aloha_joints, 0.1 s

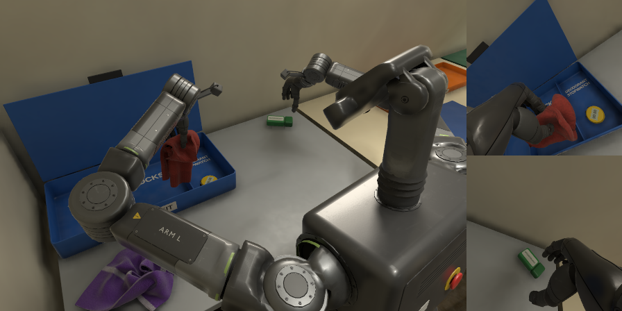R joints 89 52 -69 82 54 -71 52, 664 -363 152, 9 6 -99, 93 -36 7, 69, tips 15 5 124, 21 89 125, 4 89 125, -13 90 121, -28 91 108. L joints 111 34 -85 91 71 -80 55, 603 126 232, -3 0 -100, -100 5 3, 9, tips 14 -26 125, 20 -50 126, 5 -51 126, -13 -49 123, -28 -90 109. Torso joints 188. Base. Camera -94 411 777, 64 -43 -64, -57 -82 -3
[1.938, 0.595, -1.491, 1.592, 1.246, -1.401, 0.963, 0.10, 0.014, -0.026, 0.125, 0.020, -0.050, 0.126, 0.005, -0.051, 0.126, -0.013, -0.049, 0.123, -0.028, -0.090, 0.109, 1.556, 0.910, -1.207, 1.426, 0.944, -1.243, 0.905, 0.72, 0.015, 0.005, 0.124, 0.021, 0.089, 0.125, 0.004, 0.089, 0.125, -0.013, 0.090, 0.121, -0.028, 0.091, 0.108, 0.188, 0.000, 0.000, 0.000]

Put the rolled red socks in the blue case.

[1.919, 0.620, -1.482, 1.428, 1.281, -1.328, 0.751, 0.00, 0.016, -0.046, 0.119, 0.020, -0.038, 0.121, 0.005, -0.045, 0.123, -0.012, -0.048, 0.122, -0.027, -0.090, 0.109, 1.593, 0.766, -1.223, 1.163, 0.866, -1.219, 0.965, 0.73, 0.015, 0.004, 0.124, 0.021, 0.089, 0.125, 0.004, 0.089, 0.125, -0.013, 0.090, 0.121, -0.028, 0.091, 0.108, 0.187, 0.000, 0.000, 0.000]
